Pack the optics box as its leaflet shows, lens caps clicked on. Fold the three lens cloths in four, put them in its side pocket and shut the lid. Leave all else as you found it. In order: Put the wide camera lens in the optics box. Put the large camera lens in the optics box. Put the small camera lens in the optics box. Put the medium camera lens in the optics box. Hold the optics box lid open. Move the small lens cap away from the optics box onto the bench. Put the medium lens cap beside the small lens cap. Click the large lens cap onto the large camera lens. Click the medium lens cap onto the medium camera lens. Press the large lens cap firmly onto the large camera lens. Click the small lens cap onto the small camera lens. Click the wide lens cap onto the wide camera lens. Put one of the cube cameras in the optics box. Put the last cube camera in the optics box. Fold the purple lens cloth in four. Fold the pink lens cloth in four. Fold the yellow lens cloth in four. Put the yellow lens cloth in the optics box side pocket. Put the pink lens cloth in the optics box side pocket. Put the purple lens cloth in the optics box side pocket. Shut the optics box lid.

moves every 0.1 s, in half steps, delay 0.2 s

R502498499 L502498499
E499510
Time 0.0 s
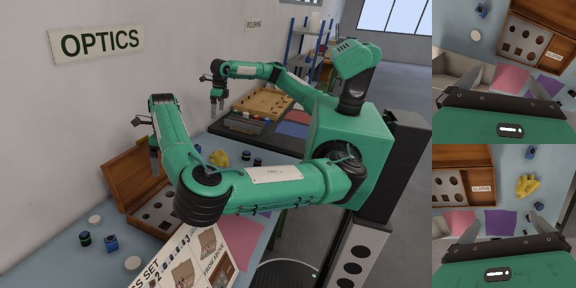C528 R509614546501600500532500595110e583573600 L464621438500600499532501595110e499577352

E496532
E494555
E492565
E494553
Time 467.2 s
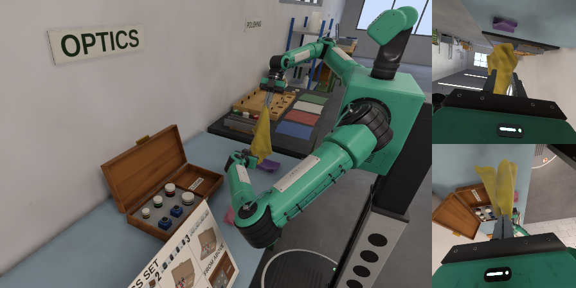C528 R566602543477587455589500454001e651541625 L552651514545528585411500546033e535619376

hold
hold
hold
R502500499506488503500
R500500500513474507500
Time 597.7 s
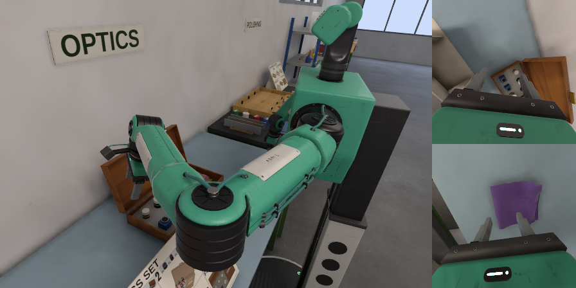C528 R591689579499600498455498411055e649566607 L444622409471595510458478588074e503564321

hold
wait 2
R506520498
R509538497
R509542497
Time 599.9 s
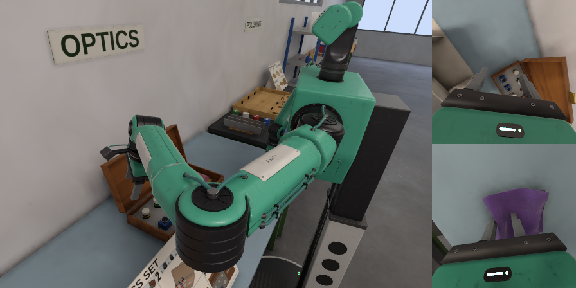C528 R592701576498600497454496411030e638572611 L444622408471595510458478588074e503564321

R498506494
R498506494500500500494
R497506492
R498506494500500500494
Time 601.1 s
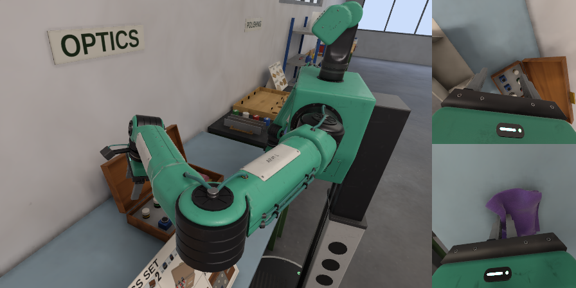C528 R591701573498600497454496411010e635573612 L444622408471595510458478588074e503564321

hold
R502502499
R502498499
R503494501
R503488501
R503482503
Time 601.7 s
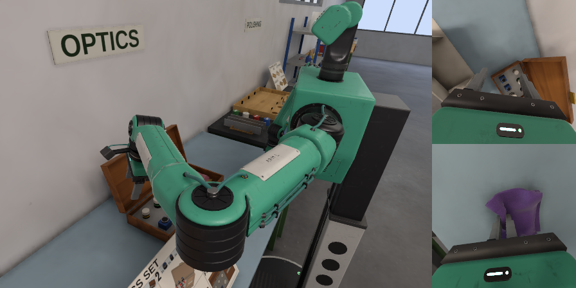C528 R591701573498600496454496411009e635573612 L444622409471595510458478588074e503564321

R504482507
R508484510500496500500
R509486514502490499500
R510488518502480499500
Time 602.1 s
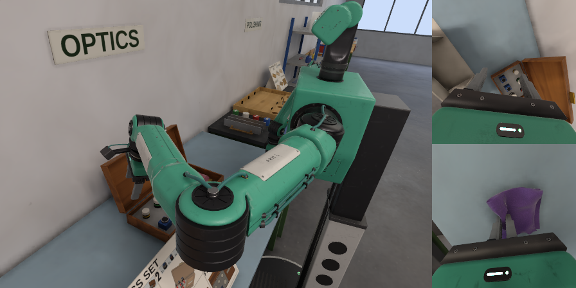C528 R591697574498600496454496411009e639571611 L444622408470595510459478588074e503564321

R512492521502468499500
R510496522502464499500e506492498
R507498521502464499500e500492500
R507498519502464499500
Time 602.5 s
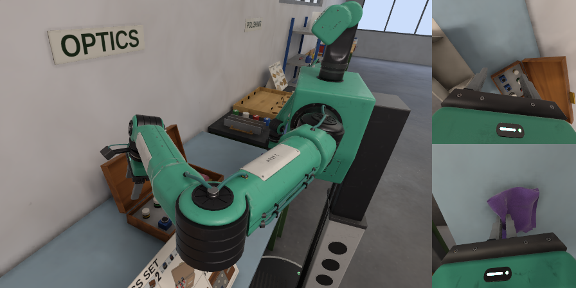C528 R593695578499600497471497404009e644568609 L444622409471595510458478588074e503564321

R504500518502464499500
R502498518502464499500
R502498518500464500500
R500498519500464500500
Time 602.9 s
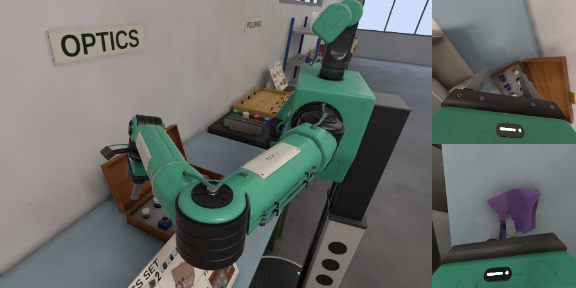C528 R594695583500600498499498400009e644567609 L444622409471595510458478588074e503563321

R498498520503464501500
R498498518503464501500
R495498516502464499500
R493498517500464500500
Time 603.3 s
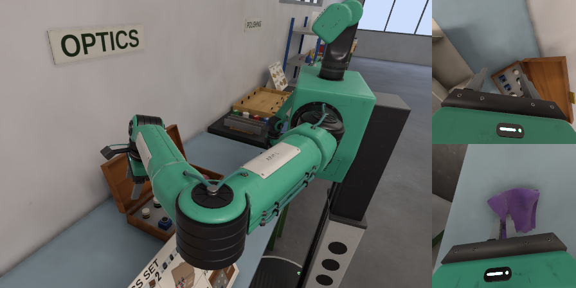C528 R594695587500600499527499404009e645566609 L444622409471595510459478588074e503563321

R493498517500466500500
R493498517503466501500
R491496516503464501500
R490498514500464500500
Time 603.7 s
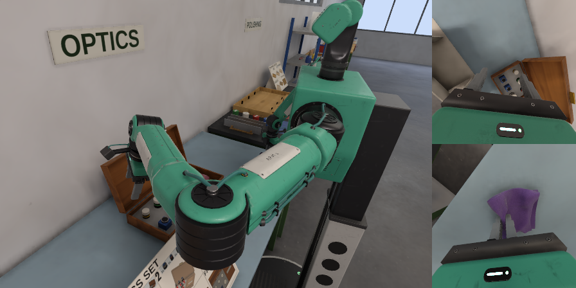C528 R592695591501600499552499414009e645566609 L444622409471595510459478588074e503563321

R487498513500464500500
R487498513503464501500
R487498513503464501500
R485496512500464500500
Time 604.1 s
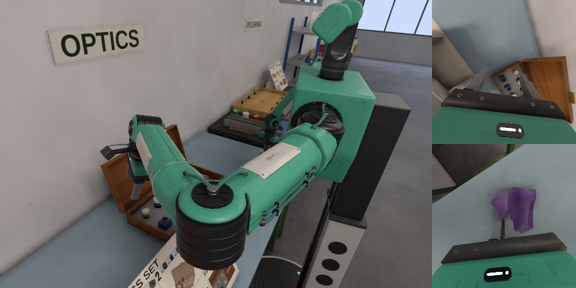C528 R589695595500600500573499432005e644566609 L444622409471595510459478588074e503563321

R484496510500466500500
R480498509500474500490
R476498510500480500500
R470498512500480500500
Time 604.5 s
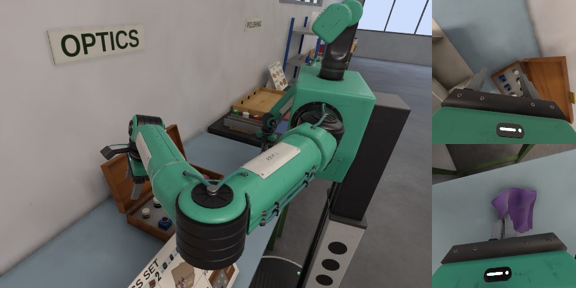C528 R585694597500600500589500454005e642567610 L444622409471595510459478588074e503563321

R465498514503478501500
R457498515503474501500
R451498512500472500500
R446498510500470500500
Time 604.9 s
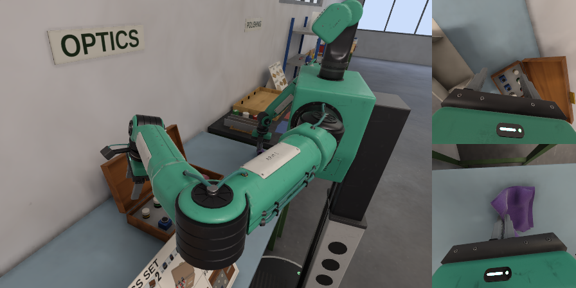C528 R578694600500600500595500469004e639569611 L444622409471595510459478588074e503563321

R444498509500468500500
R441498506500466500500e465524508
R439496502502466499500
R441496495502466499500
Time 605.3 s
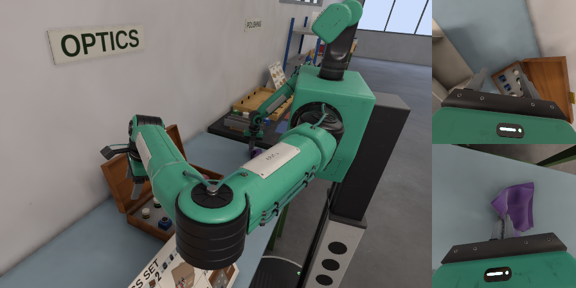C528 R566694603500600500600500492004e631573613 L444622409471595510458478588074e503563321

R440496493501466502500
R441498489501466502500
R442498486500466500500
R443498482500466500500
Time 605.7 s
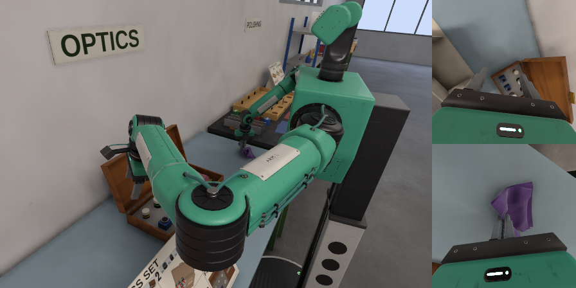C528 R552694602500600500598500519004e622578614 L444622409470595510459478588074e503564321

R443498477500468500500
R447496474502468499500
R447496470500466500500
R448498467500466500500
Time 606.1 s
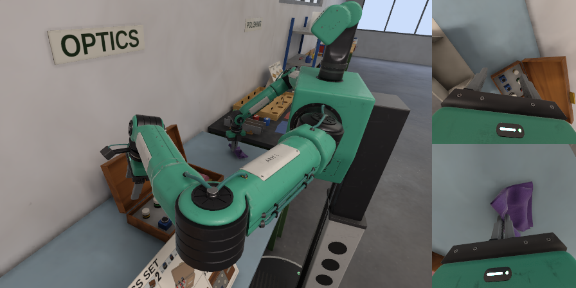C528 R539694598500600500590500543004e612582615 L444622409471595510458478588074e503564321

R452498464501466502500
R454498459501466502500
R458498457500466500500
R459498455500466500500
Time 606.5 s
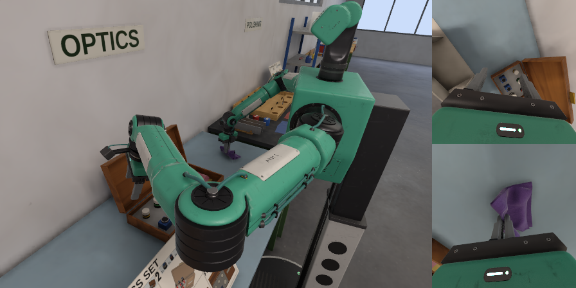C528 R527694590500600500576500565004e602586614 L444622409471595510458478588074e503564321

R462496452500466500500
R465496448500466500500e450508490
R469498447500468500500e447506488
R474496448500482500500
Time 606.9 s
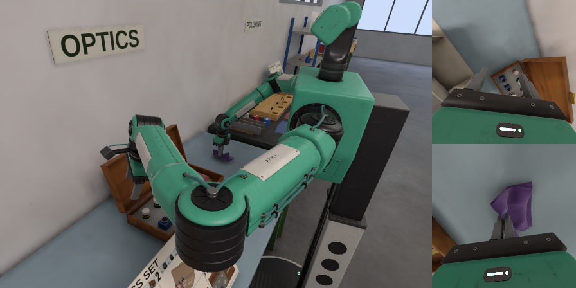C528 R518694580500600500556500583004e591589612 L444622409471595510458478588074e503564321

R476494449
R477492451
R478490455
R482488460
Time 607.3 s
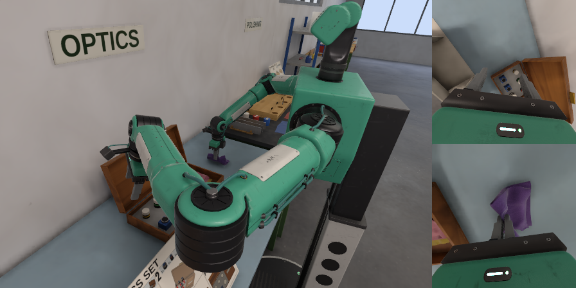C528 R512693569500600500546500589004e582590610 L444622408471595510458478588074e503564321

R485488467
R491492480
hold
hold
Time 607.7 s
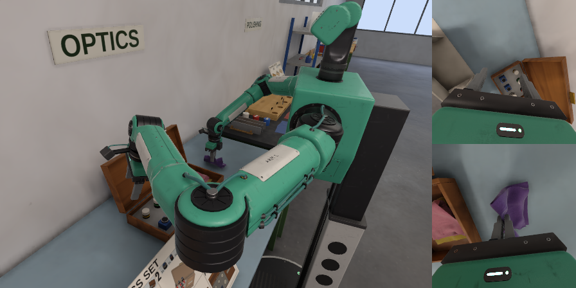C528 R508691560500600500546500589004e576592607 L444622408471595510458478588074e503564321

hold
hold
hold
R503500501
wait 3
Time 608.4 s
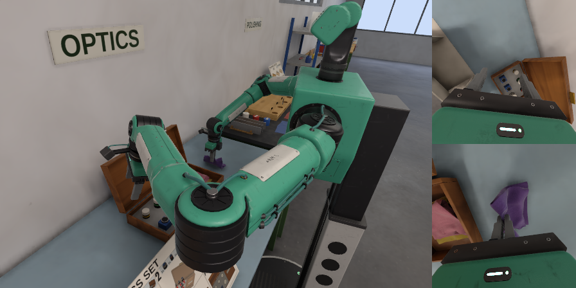C528 R508691560500600500546500589004e575592607 L444622408471595510458478588074e503564321

R501496497513498494500
R500492494525498487500
R497492491531500485500
R495492491533500485500
R497492492532500483500
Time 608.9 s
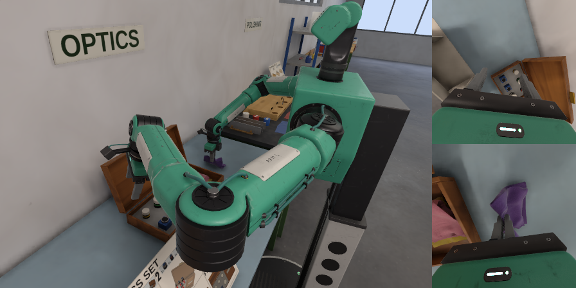C528 R508691560505599509545490588004e570592605 L444622409470595510458478588074e503564321

R499492492532500483500
R497490491533500485500
R496492489533500484500
R496494489530500483500
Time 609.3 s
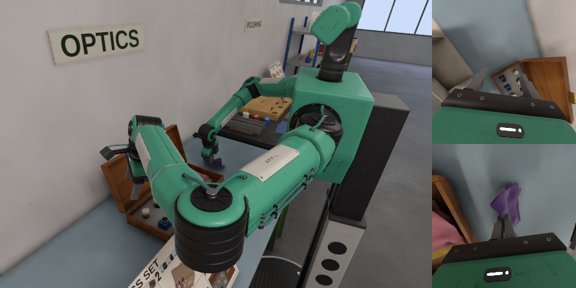C528 R506689558517593533543463583004e556594597 L444622408471595510458478588074e503564321

R499494490528500484500
R499494490525500487500
R499494492520500491500
R501496496511500494500
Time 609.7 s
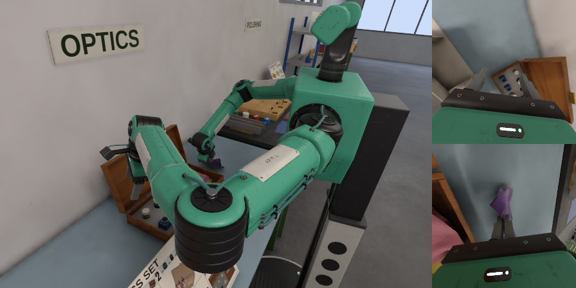C528 R505688556528580553537440571004e543596586 L444622408471595510458478588074e503564321

R502498499504500499500
hold
hold
hold
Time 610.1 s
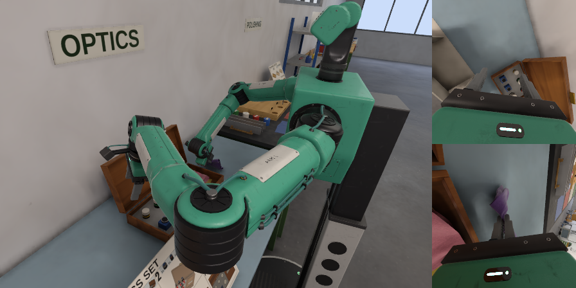C528 R505687554531573561533432565004e538598581 L444622408471595510458478588074e503564321

hold
R501500504
hold
hold
hold
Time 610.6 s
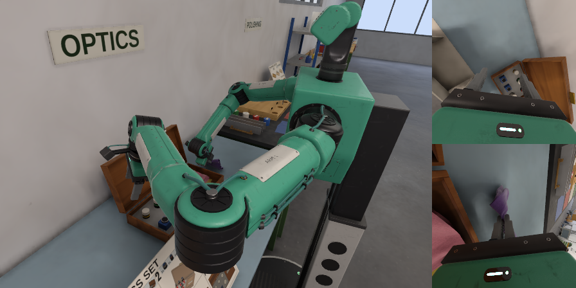C528 R505687554531573561534432565004e538598581 L444622408471595510458478588074e504564321

R497496491
R493492479
R488490472498500501500
R485490469
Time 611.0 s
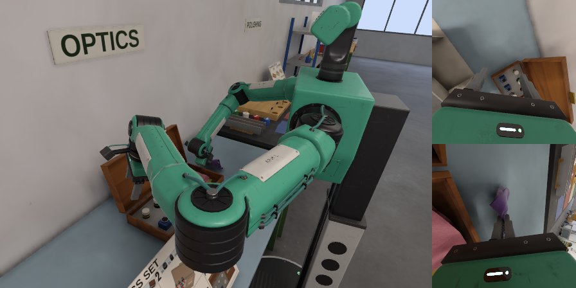C528 R504687553531573561534432565004e538598581 L444622408471595510458478588074e504564321

R484490465496500501500
R483492462494500502500
R482494460
R481498458497500503500
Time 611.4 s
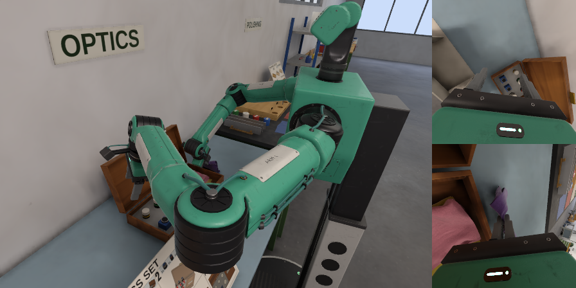C528 R500685546530575559534434567004e534598577 L444622408471595510458478588074e503564321

R479498458495500504500
R479498458
R480502460496500501500
R482506460495500504500
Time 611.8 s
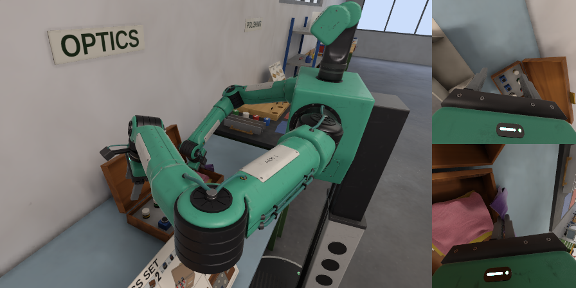C528 R495685536529577557535436568004e530599571 L444622408471595510458478588074e503564321

R483506463495500504500
R485508469497500503500
R490508476496500501500
R494506483494500502500
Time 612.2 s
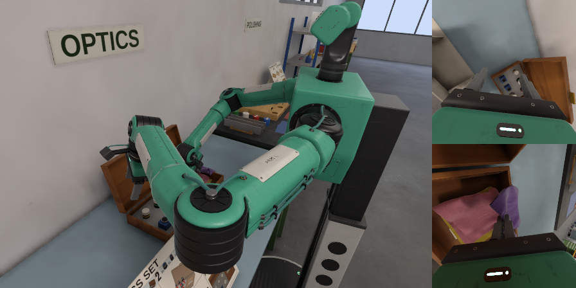C528 R491686528528579554537439570004e527601564 L444622408471595510458478588074e503564321

R497502492
hold
hold
hold
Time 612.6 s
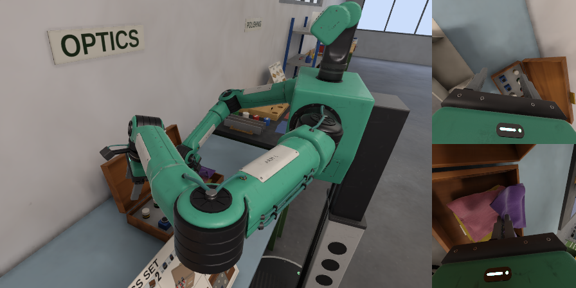C528 R489688524527581552537441572004e526602562 L444622408471595510458478588074e503564321

R497504491498500501500
R492508482497500503500
R490512478495500504500
R492514482493500504500
R494514483491498505500
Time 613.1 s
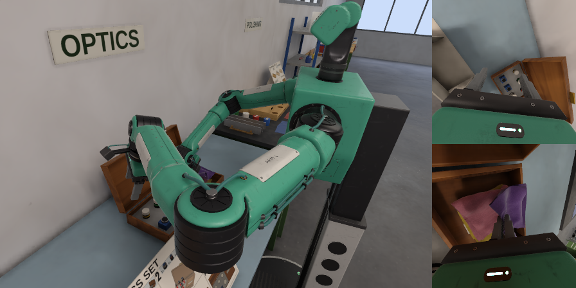C528 R488689522527582551538442572004e525603560 L444622408471595510459478588074e503564321

R495514485491498505500
R495516487492500503500
R496516489
R497514491499500503500
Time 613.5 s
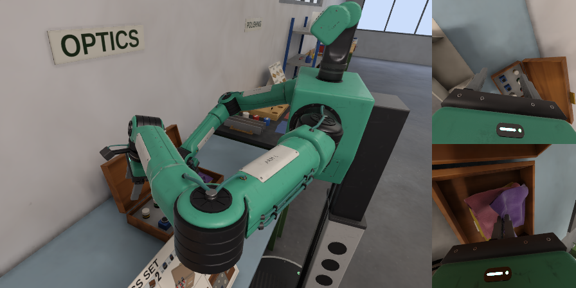C528 R486692518524585546539448576004e525605558 L444622408471595510458478588074e503564321

R498508494
hold
hold
hold
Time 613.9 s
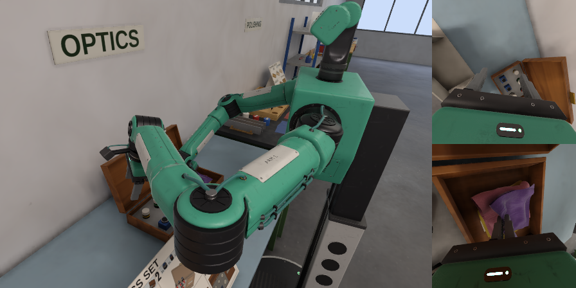C528 R485696516523586545540450577004e525606556 L444622408471595510458478588074e503564321

R500498500
R499496498500500500518
R501494497498500501500
R501492497496500501516
R499494496494500502500
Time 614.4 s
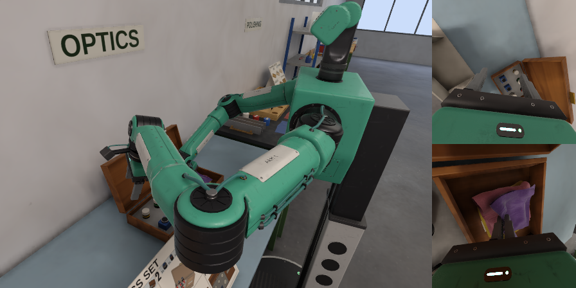C528 R484695516523586545540450577008e525606556 L444622408471595510459478588074e503564321

R498496494494500502500
R496496489493500504500
R494496483489500506500
R491496480484500508500
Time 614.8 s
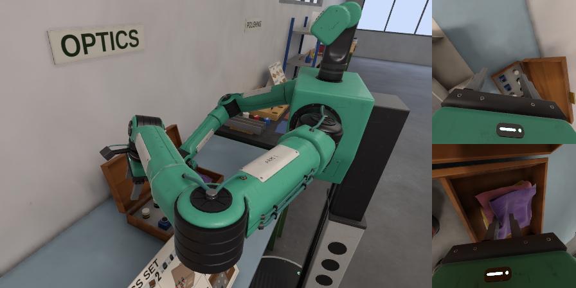C528 R484695514522588542540453578024e525606557 L444622408471595510458478588074e503564321

R491496480480500511500
R491494480479500512500
R491490480477500512500
R495478485479500512500
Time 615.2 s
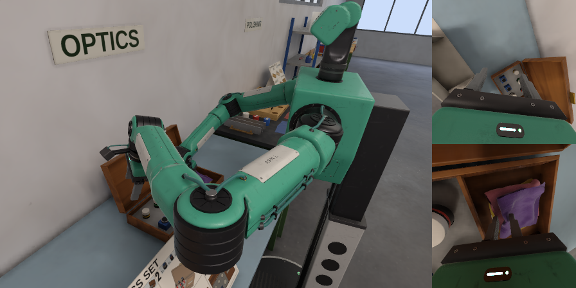C528 R481694510516593532543464583024e526606559 L444622408471595510458478588074e503564321

R500464494482500510509
R503450503484500510500
R508442510484500508520
R510442516486500507500
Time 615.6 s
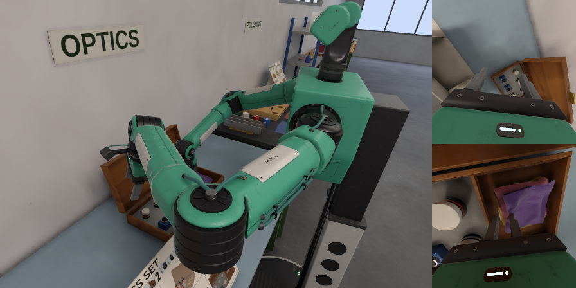C528 R480689507508598517545481587024e530604566 L444622408471595510459478588074e503564321

R511446520487500506500
R509466514
hold
hold
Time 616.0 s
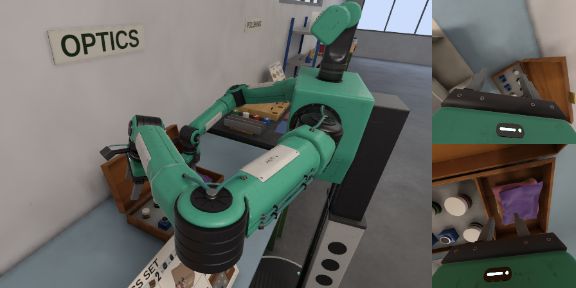C528 R481677510502600506546494589044e535599577 L444622408471595510459478588074e503564321

hold
hold
hold
hold
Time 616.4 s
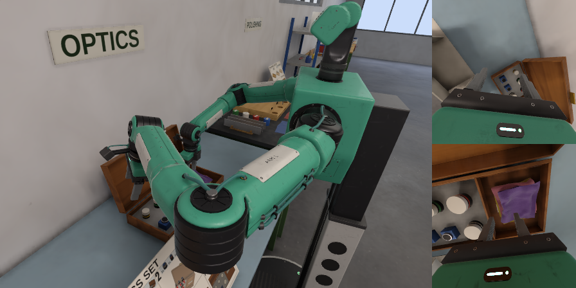C528 R481676510502600505546494589044e536598578 L444622408471595510458478588074e503564321

hold
R484464497499500504510
R466430493498500507520
R457418492498500507500
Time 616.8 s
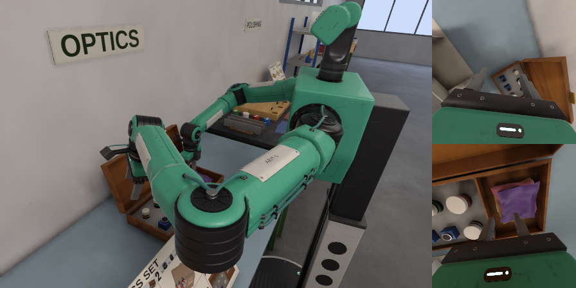C528 R482676510503600505546494589044e536598578 L444622408471595510458478588074e503564321

R455422492500500506510
R452422491500500506500
R451422492500500506509
R449424492500500506500
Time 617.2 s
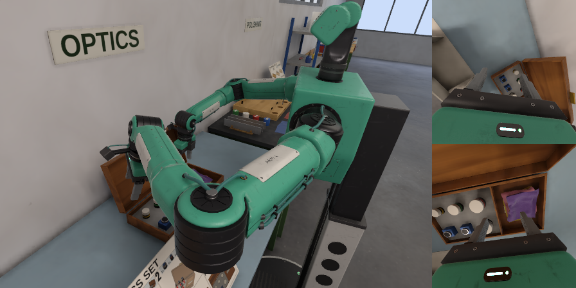C528 R472660508498600504546497589074e532591577 L444622408471595510458478588074e503564321

R449426492502500506509
R445428494501500504500
R442430497499498504507
R439436500500500506500
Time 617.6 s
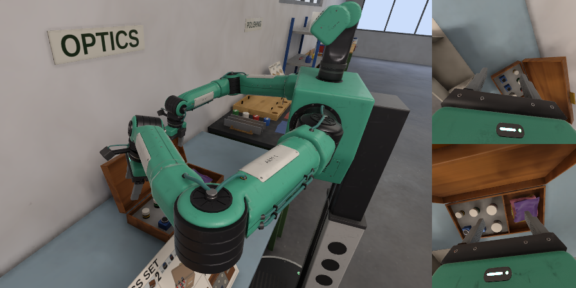C528 R460644506493600505546499589092e526582572 L444622408471595510458478588074e503564321

R434440504502500506505
R429446510504500505500
R427458515502500506500
R422480525501500504500
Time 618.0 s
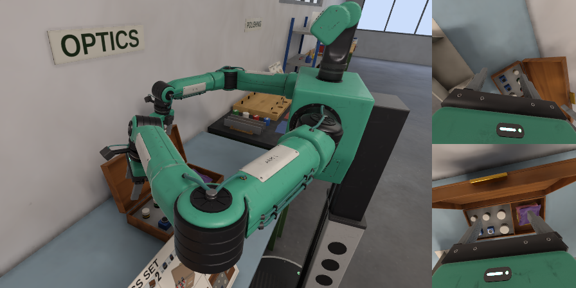C528 R446630506490599505546500589104e521574565 L444622408471595510458478588074e503564321

R426498532
R457504523
hold
R503498503
